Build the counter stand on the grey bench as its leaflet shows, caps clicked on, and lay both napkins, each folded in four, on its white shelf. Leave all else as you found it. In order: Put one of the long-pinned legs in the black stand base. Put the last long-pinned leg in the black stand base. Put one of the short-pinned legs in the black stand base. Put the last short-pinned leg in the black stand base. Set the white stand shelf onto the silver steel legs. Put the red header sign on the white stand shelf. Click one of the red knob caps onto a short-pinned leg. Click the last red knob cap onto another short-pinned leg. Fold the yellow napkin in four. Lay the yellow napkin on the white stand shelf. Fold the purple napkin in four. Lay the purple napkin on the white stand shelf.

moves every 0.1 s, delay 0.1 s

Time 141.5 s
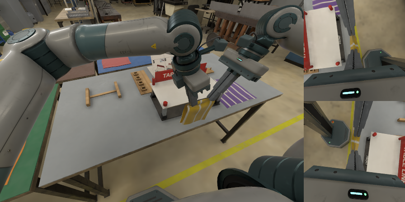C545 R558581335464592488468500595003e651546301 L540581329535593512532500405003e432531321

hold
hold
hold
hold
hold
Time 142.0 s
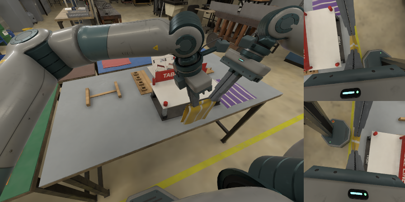C545 R559581335464593488468500595003e652546301 L541582328535593512532500405003e433531321

hold
hold
hold
hold
hold
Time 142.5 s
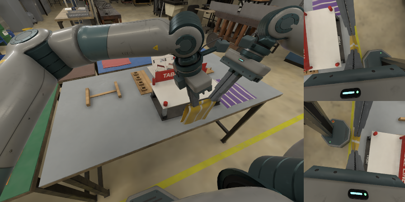C545 R559581335464593488468500595003e652546301 L541582328535593512532500405003e433531321

hold
hold
hold
hold
hold
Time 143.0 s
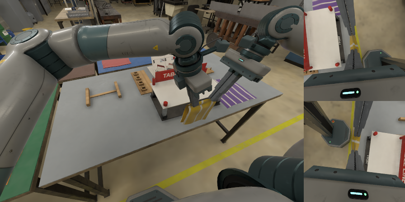C545 R559581335464593488468500595003e652546301 L541582328535593512532500405003e433531321

hold
R498510502 L497510502
R496521506 L495521506
R493532513 L492531513
R491534521 L490534520
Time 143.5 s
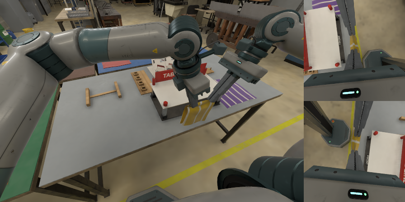C545 R559585336464593488468500595003e651546301 L540585330535593512532500405003e432533322

R488528530 L488528529
R486519538 L485520537
R485512543e481490531 L484512542
R484508545 L483509544
R484506545 L484507544
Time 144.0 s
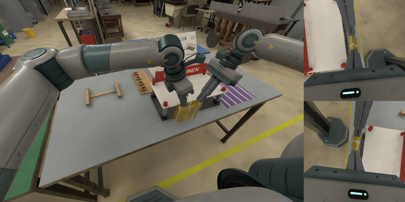C545 R554596349464593487468501595003e647546310 L535596343535593512532500405003e428542322

R485506544 L484507544
R485507543 L484507543
R485508542 L484507542
R486508541 L485508540
R486509540 L486509539
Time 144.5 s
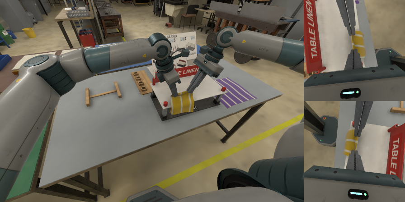C546 R547600368464593487468501595003e637543323 L529600362536593511532500405003e426547322

R487509538e475496525 L486509538
R487509536e474497525 L486509536
R488508533 L488508533
R490507528 L490506528
R494504519 L493504517
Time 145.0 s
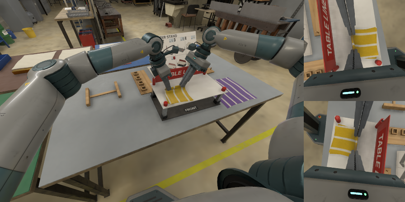C546 R541605385464593487468501595003e626542334 L523605379536593512532500405003e429550323

L496501508
hold
R500499499
L499499498
R500499499500500500518 L499499498500499500517
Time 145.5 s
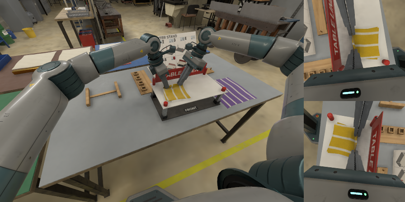C546 R540606390464593488468500595003e623543337 L521606384536593512532500405003e431551323

hold
R499499498
hold
hold
hold
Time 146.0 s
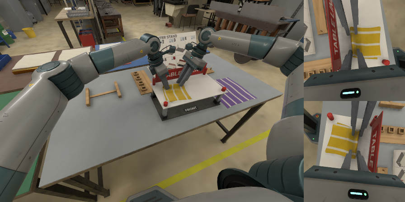C546 R540606390464593488468500595021e623543337 L521606384535593512533500405020e430551323

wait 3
R499498498
R498498498
hold
R499498499
hold
hold
R497495507 L497497502
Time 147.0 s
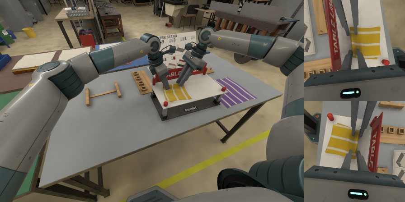C546 R539606390464593488468500595021e623543337 L521606384535593512533500405020e430551323

R496490514 L495496506
R497477510 L493493510
R500463499500500499522 L493490511
R505451484 L496483507
R508445475501502499500e511480488 L499477499
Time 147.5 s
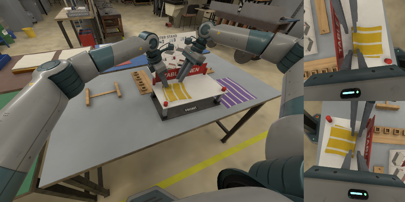C546 R539600393464593488468500595021e621540338 L519604387536593512533500405020e432550323

R507440478501505499500e508477489 L502473491
R503436487500507498500e500474494 L503472484500500500522
R500434495500508498500e492473500 L501475478500497501500
R499433499500508498500e488471502 L496480473499494502500
R499433500500508498500 L489487470498489503500
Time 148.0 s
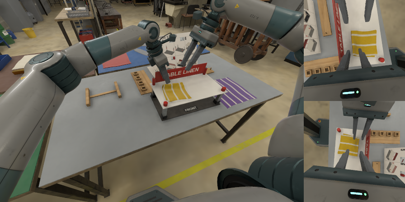C546 R541573387465593491476500597043e623530334 L520594384535593513533500406042e430544323

R499433500500509498500 L482494469498485504500
R496434502500510498500 L478499470497482504500
R492441503500510497500 L475502472497480504500
R483476503500510497500e481480506 L474504473496480504500
R474516501500511497500 L474504473496480504500
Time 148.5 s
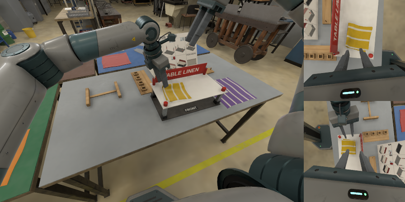C546 R540545388467594496490500599043e616517336 L513592372527595517554500416042e420538321

R471547499500510498500 L475504473495480504500
R471557497501509498500 L475504474495480505500
R473560495501508499500 L476504475496481504500
R474558494500507499500 L478503476496483504500
R477551494500506499500e495515509 L481502479497486503500
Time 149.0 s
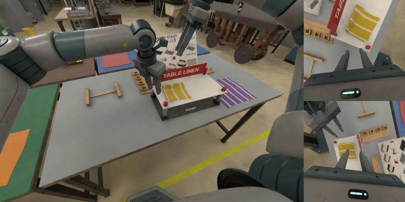C546 R529561388471596501504500600043e614520338 L502594361515597518577500436042e413534318

R481541496500505499500 L486502484497490502500
R488525497 L492501490498494501500
hold
L499499498
hold
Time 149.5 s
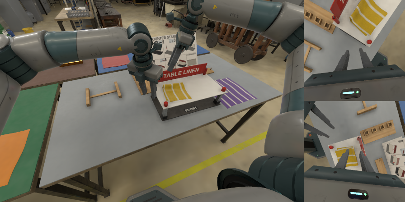C546 R522578387472596503511500599043e612524341 L497595355510598516586500448042e410532317

hold
hold
B500497500
B499493501
B499487502
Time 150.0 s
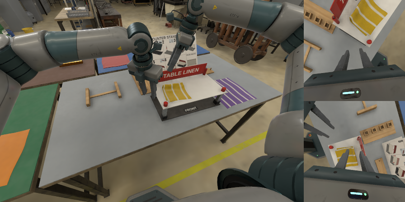C545 R522577387472596503511500599043e613525341 L497595355510598516586500448042e410532317

B498481502
B498476503
B498471504
B497466504
B496461505
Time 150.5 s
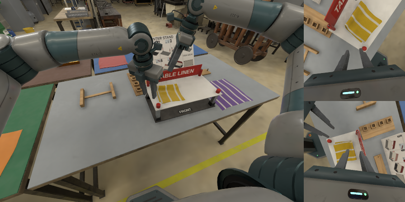C545 R522577387472596503511500599043e611525340 L497595355510598516586500448042e409532317

B496457506
B496453506
B496449506
B496445507
B495442508
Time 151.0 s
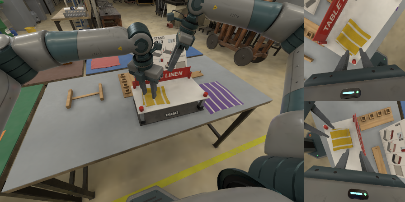C545 R522577387472596503511500599043e610525340 L497595355510598516586500448042e408532317

B494439508
B494436508
B495434508
B495432508
B494431509
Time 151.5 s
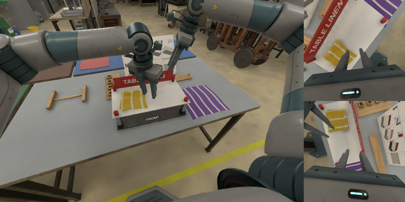C545 R522577387472596503511500599043e609525340 L497595355510598516586500448042e407532316

B494430509
B494429509
B494429509
B494430509
B494430509
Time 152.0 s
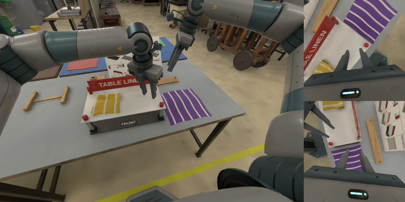C546 R522577387472596503511500599043e609525340 L497595355510598516586500448042e406532316

B494431509
B495433509
B495435508
B495438508
B495441507
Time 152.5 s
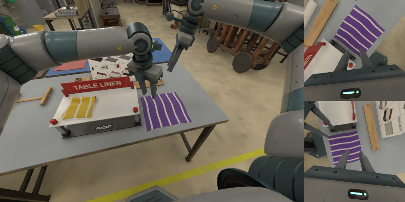C546 R522578387472596503511500599043e609524340 L497595355510598516586500448042e406532316

B495443507
B495446507
B496451507
B496455506
B496459505
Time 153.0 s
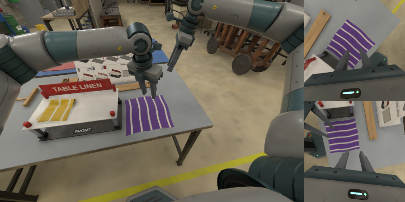C546 R522577387472596503511500599043e610524340 L497595355510598516586500448042e407532316

B497464504
B497469504
B498474504
B498479503
B499484502
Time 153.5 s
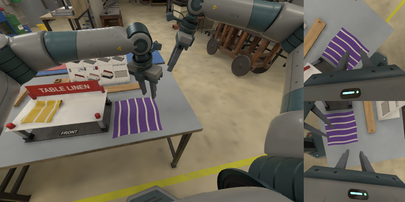C546 R522577387472596503511500599043e611524341 L496595355510598516586500448042e408532316

B499489501
hold
hold
hold
hold
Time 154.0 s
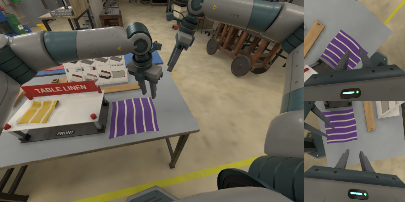C546 R522577387472596503511500599043e612524341 L497595355510598516586500448042e409532317

hold
hold
hold
hold
hold
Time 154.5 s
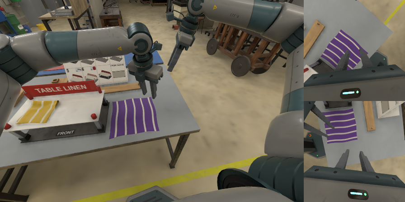C546 R522577387472596503511500599043e612525341 L497595355510598516586500448042e410532317

R490507505500507499500 L496503495499497500500
R480516513499514497500 L493507490499494501500
R467526519498523495500 L487513483497489501500
R457533521497529494500 L482518478496485501500
R451537517496534494500 L478521474495482501500
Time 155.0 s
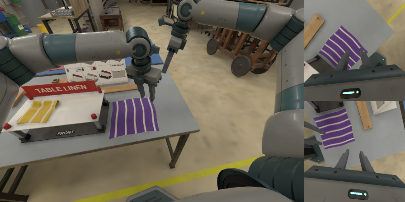C546 R514584392477597505529502596043e606524345 L494598352508599515590500456042e408533316

R448539512496536494500 L477523472495481502500
R448539504496536494500e432500523 L478523471495481502500
R447539497496536494500 L478523471494481501500
R447538490495536494500 L478523471494480501500
R447537484495535495500 L478523471494480501500
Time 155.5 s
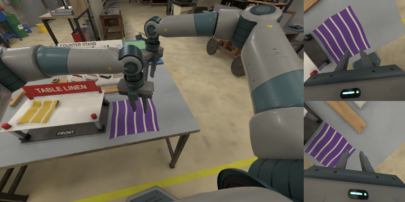C546 R492601396490599507575503566043e579524355 L485609340502600509599499484042e402537314

R448536478495534495500 L478523472494481501500
R450534475495533496500 L480521473495483501500
R456530474496528497500 L484517478496485500500
R465523477497522498500 L488513483497489500500
R479514485498514499500 L493507490498493500500
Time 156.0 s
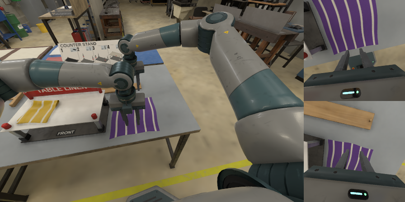C546 R471617387499600501597500523043e552529359 L477618329500600502599499511042e395543312

hold
hold
R501499499500500500500
hold
hold
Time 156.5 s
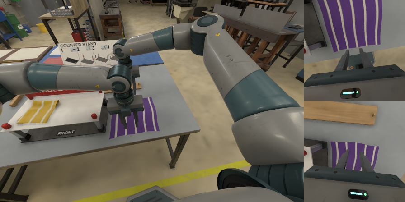C546 R467620384500600500599500515043e546531359 L475619327500600500599500515042e393544311

hold
hold
R501499499
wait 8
L501500499
hold
hold
hold
R501508501 L501508501
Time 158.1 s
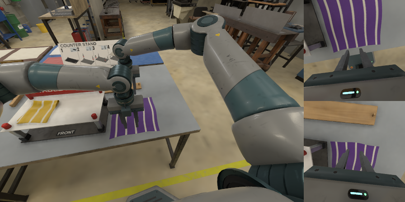C546 R467620384500600500599500515043e546531359 L476620327500600500599500515042e393544311

R501517502500499500500 L502517504
R502530504e493519503 L504529507500499500500
R502536506500498500500e493523503 L505536510500498500500
R503536505e493523503 L505536509
R502531503 L504531506
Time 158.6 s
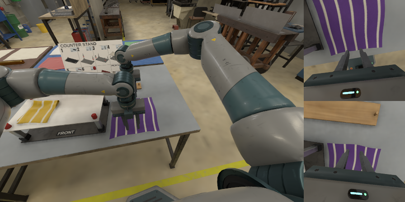C546 R468630386501600499599499516043e544538360 L477630330500600500599500516042e395553313

R501521501 L502522503
R500514499 L501515501
R500507499 L500508499
hold
hold
